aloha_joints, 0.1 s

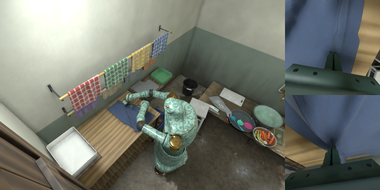R joints 65 38 -45 94 80 -125 113, 624 -309 829, 34 -24 -91, 59 81 0, 3. L joints 106 -19 -103 79 116 -88 89, 397 -185 827, 7 -6 -100, -58 -81 1, 2. Torso joints 213. Base. Camera 365 757 2275, 3 -65 -76, -99 -10 4
[1.857, -0.340, -1.794, 1.380, 2.029, -1.542, 1.558, 0.02, 1.140, 0.657, -0.794, 1.638, 1.392, -2.180, 1.974, 0.02, 0.213, 0.000, 0.000, 0.000]

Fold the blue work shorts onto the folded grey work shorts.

[1.853, -0.328, -1.784, 1.399, 2.009, -1.518, 1.563, 0.03, 1.113, 0.680, -0.769, 1.672, 1.367, -2.118, 1.956, 0.04, 0.213, 0.000, 0.000, 0.000]
